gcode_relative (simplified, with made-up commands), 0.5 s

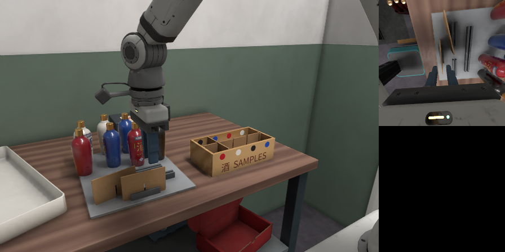R 492 222 107, 0 0 -100, 100 -2 0, 22. Base. Camera -11 407 363, 82 -46 -33, -49 -87 0

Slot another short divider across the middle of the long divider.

G91 G1 X-0.5 Y-0.3 Z-35.2 A0.0 B0.0 C-0.5 S22.0
